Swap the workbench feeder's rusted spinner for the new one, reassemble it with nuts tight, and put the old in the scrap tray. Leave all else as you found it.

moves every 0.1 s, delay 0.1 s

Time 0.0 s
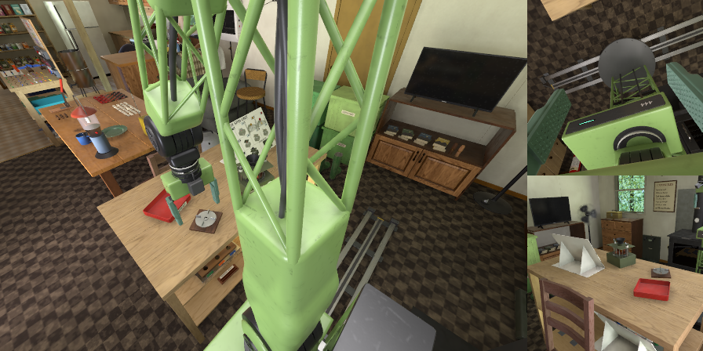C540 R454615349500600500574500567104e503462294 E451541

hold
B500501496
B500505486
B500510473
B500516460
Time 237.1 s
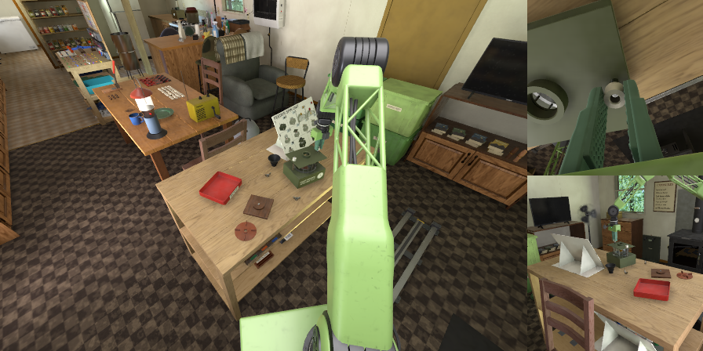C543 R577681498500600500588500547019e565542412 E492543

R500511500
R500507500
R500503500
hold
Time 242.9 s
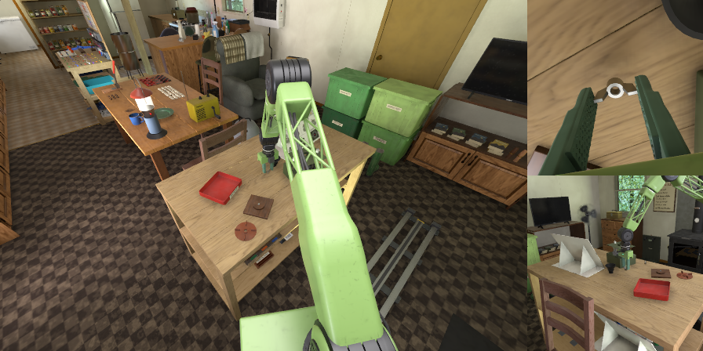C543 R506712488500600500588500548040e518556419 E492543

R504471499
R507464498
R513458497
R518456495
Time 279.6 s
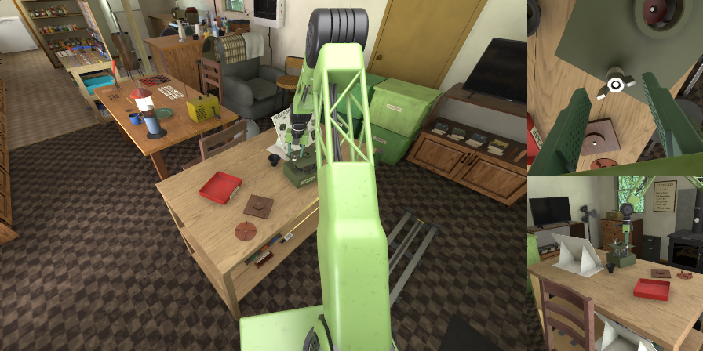C543 R541673481500600501596500473057e542525402 E492543

R482485525499495500539
R476494533500493500500
R473504538500492500500
R472511539500492500500
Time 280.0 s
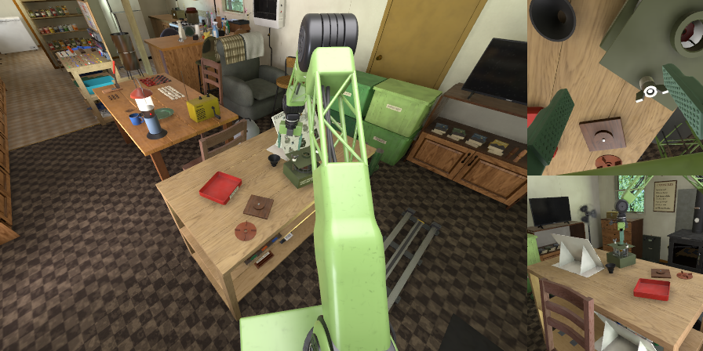C543 R531670494500600500598500483096e536532406 E492543

R475518535500492500500
R478527530501493500500
R481536525501495501500
R486542520501496501500
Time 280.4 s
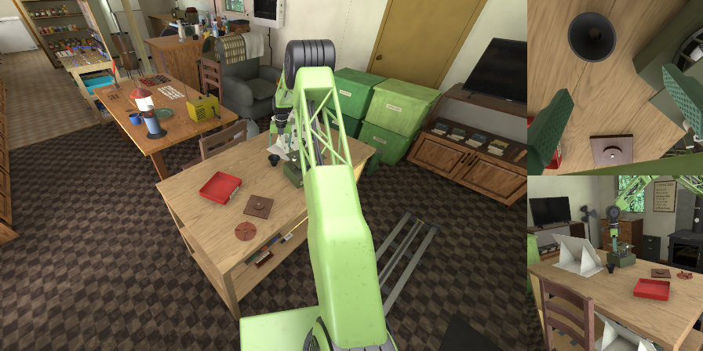C543 R521681507500600500600500493096e530548416 E492543

R490543516501497500500
R490541513500498500500
R492533510500499500500
R496524506501499500500
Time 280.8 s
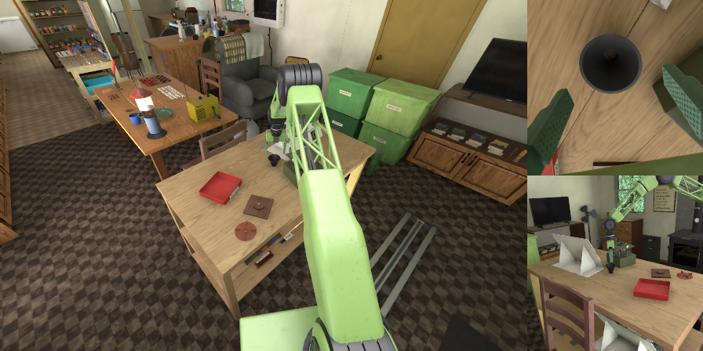C543 R517698513500600499600500496096e527563424 E492543

R499513501
R500505500
hold
hold
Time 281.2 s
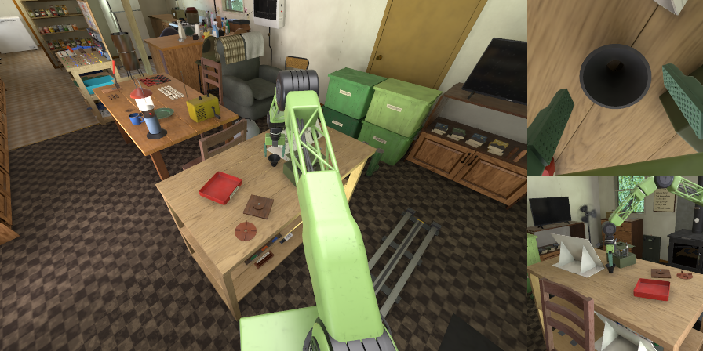C543 R516702514500600500600500497096e526566425 E492543

R500507500
R500515500
R500518500
R500515500
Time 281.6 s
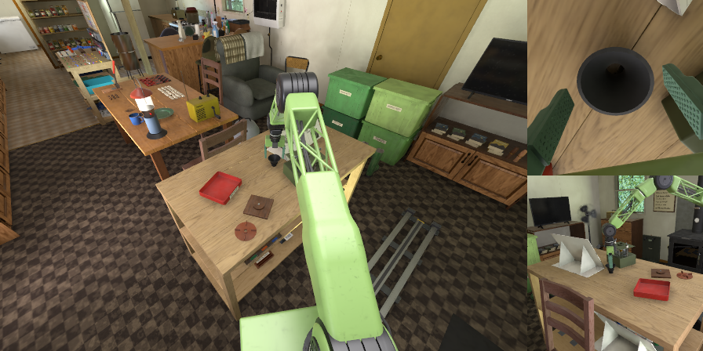C543 R516707514500600500600500497096e526569426 E492543

R500509500
hold
hold
R500500500500500500477
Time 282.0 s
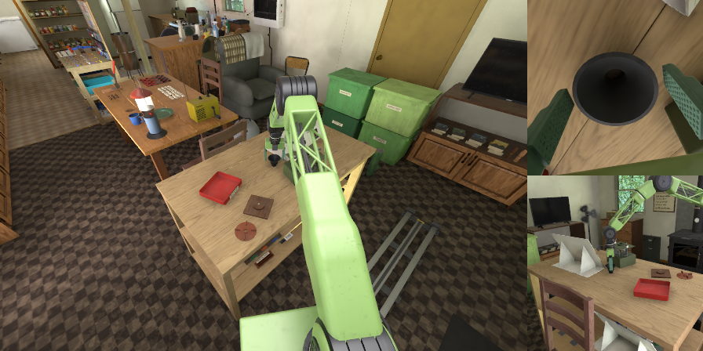C543 R516709514500600500600500497096e526570427 E492543

hold
hold
hold
hold
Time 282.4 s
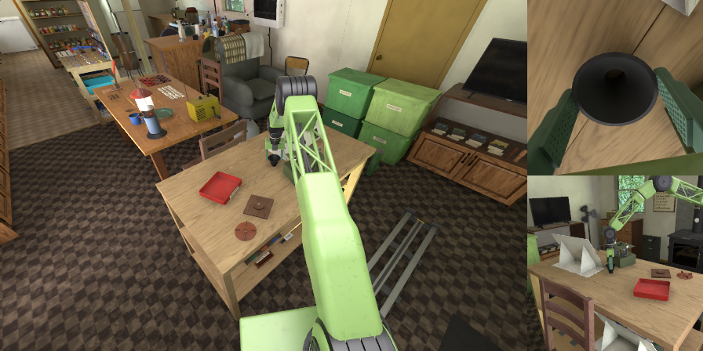C543 R516709514500600500600500497078e526571427 E492543

hold
R500498500500500500494
R500492500
R500485500
R500483499
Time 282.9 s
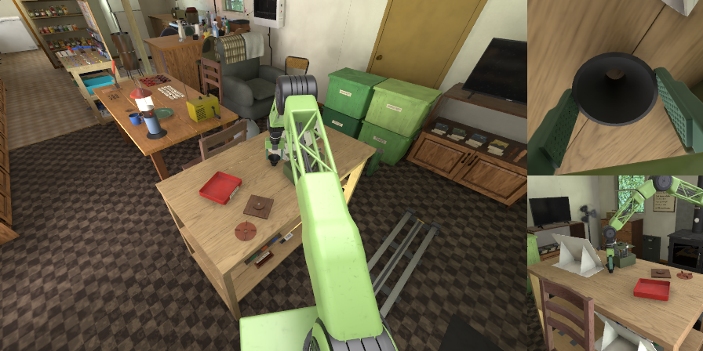C543 R516707514500600500600500497078e526568426 E492543

R500485499
R500491500
hold
hold
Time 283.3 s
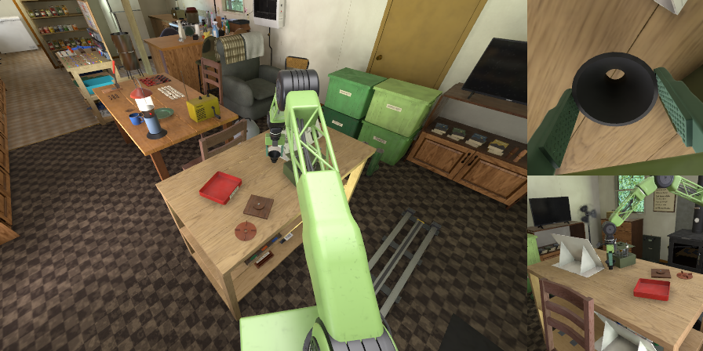C543 R516702514500600500600500497078e526565425 E492543

hold
hold
R502492499
R505483497
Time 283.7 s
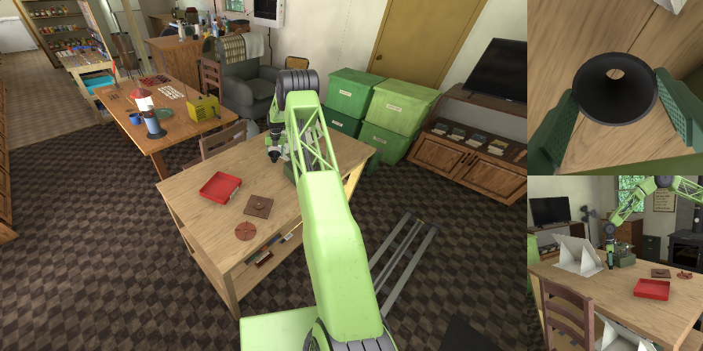C543 R517701514500600500600500497078e527564424 E492543

R508470495500501500500
R511461494
R512454493500501500500
R513452492
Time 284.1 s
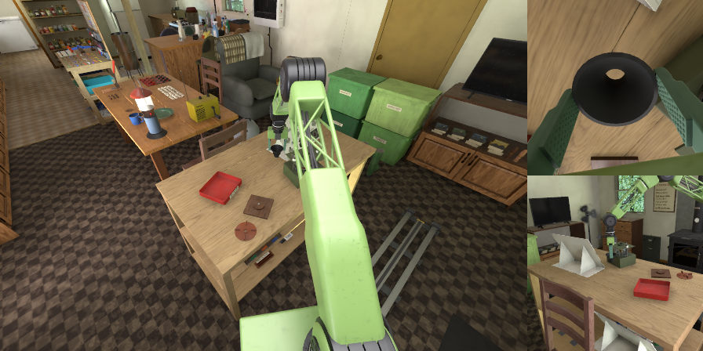C543 R521684511500600501600500496078e530552419 E492543

R514453492499501500500
R517454491499502500500
R524460486500502500500
R530468481500503500500
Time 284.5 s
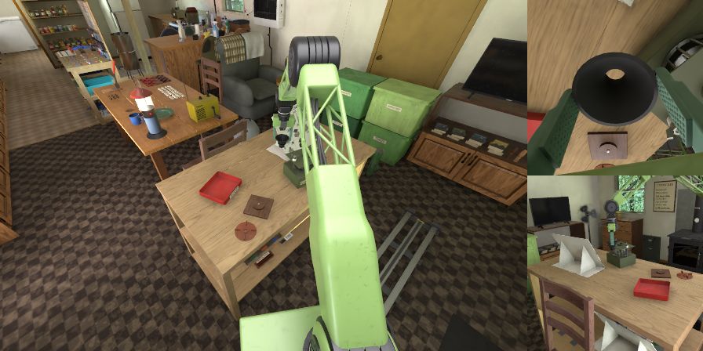C543 R529665506500600500600500493078e535537410 E492543

R537477479499504500500
R541486477499505500500
R543493475500505500500
R542499475500504500500
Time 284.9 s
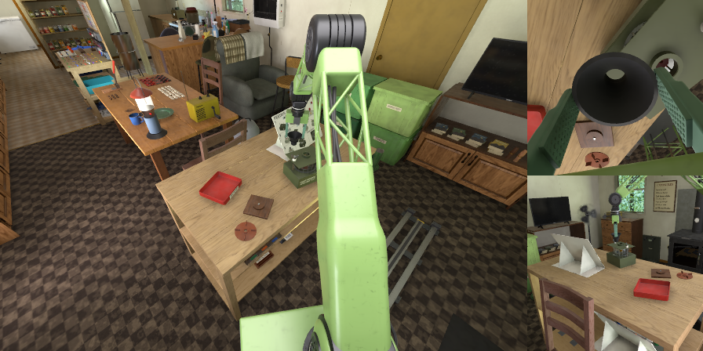C543 R546658496499600501599501486078e546526402 E492543

R537508478499503499500
R530517483499502499500
R517518490
R505515497
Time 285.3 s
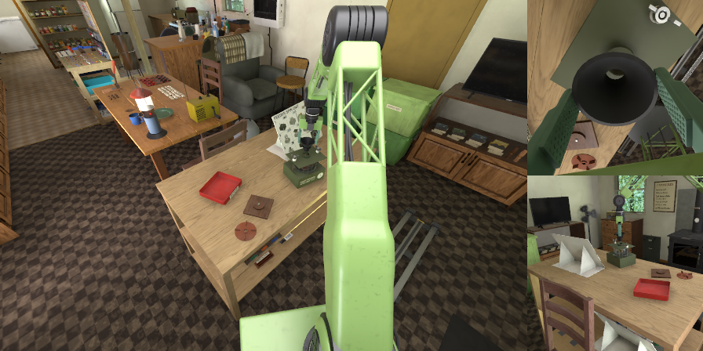C543 R559663489500600500599500483078e553525401 E492543

R500510500
hold
hold
hold
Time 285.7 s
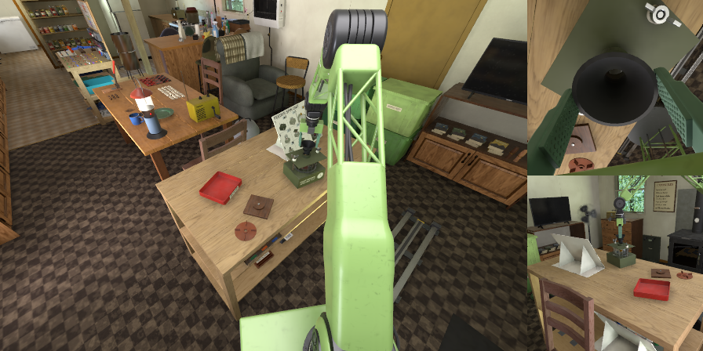C543 R559666489500600500599500483078e553526402 E492543

hold
hold
R499503500
R499506501
R500507501
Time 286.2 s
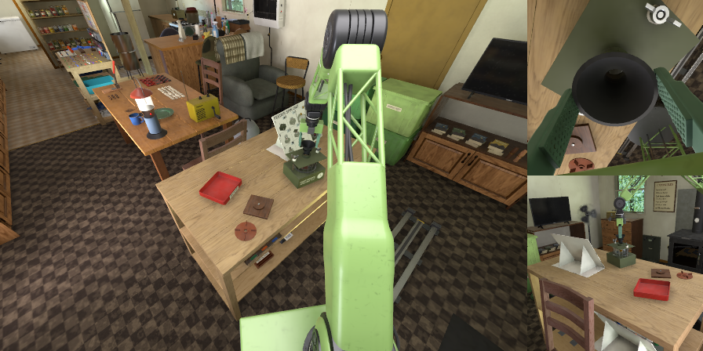C543 R559667489500600500599500483078e553527403 E492543

R500508500
R500510499
R500511500
R500510500
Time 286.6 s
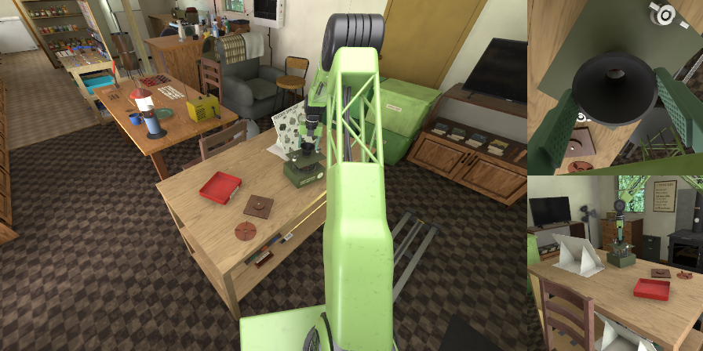C543 R559671489500600500599500483078e553529404 E492543

R500507500
R500504500
hold
hold
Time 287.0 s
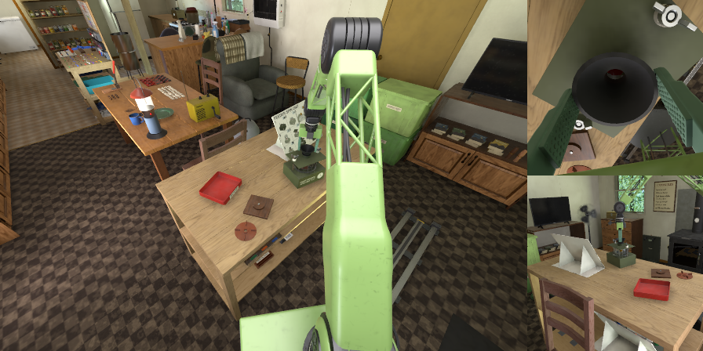C543 R559673489500600500599500483078e554530405 E492543

R500501500500500500518
hold
hold
hold
hold
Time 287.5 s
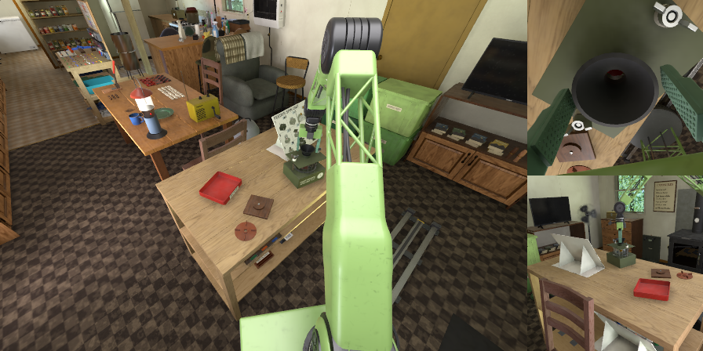C543 R559673489500600500599500483096e554530405 E492543

hold
R500495499
R499487498
R492482491500500500460
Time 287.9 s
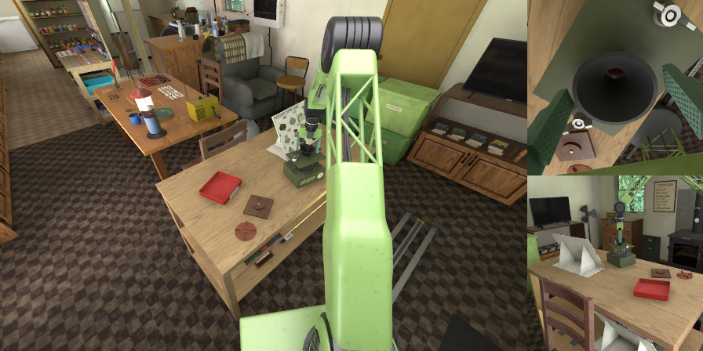C543 R559671488500600500599500483096e553529404 E492543

R480482479500500500460
R470487469500499500460
R466496463500499500460
R465506462500499500460
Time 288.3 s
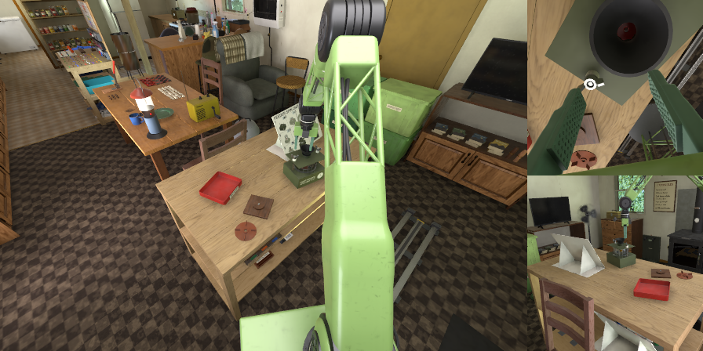C543 R548666476500600500599500484052e546519396 E492543

R465513463500498500469
R465517463499498500500
R466520464499498500500
R467521464
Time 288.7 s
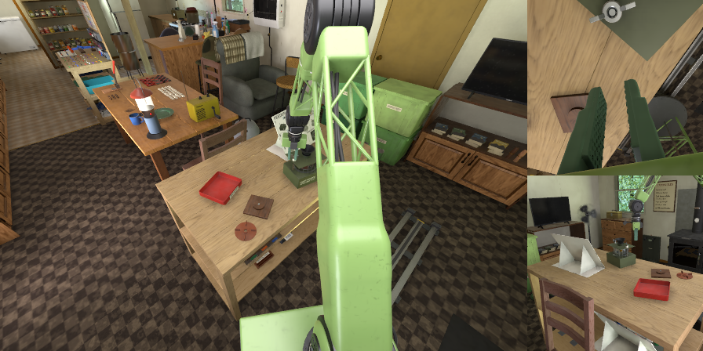C543 R532673460500600500599500487021e536515393 E492543

R467522464500498501500
R467523465500498501500
R468524465499498500500
R468524465499498500500
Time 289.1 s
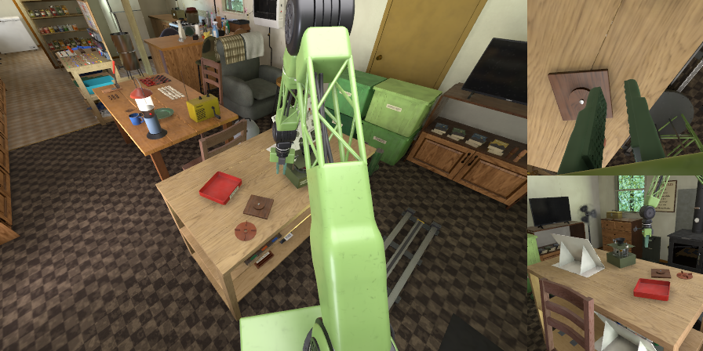C543 R518683444500600500599500490021e525516393 E492543

R467524465500498500500
R467523464500498500500
R467524464500498500500
R468524465500498500500
